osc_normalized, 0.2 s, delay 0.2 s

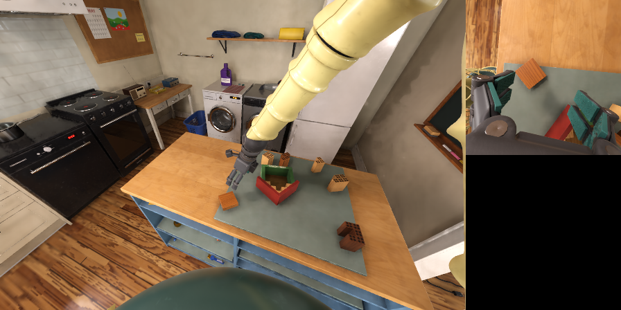R 585 119 176, 7 25 -96, 96 -29 0, 103. Base. Camera 132 20 699, 74 20 -65, 26 -97 0

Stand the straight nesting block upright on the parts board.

[-0.002, 0.002, -0.004, -0.007, 0.005, 0.013, -0.84, 0.000, 0.000, 0.000]
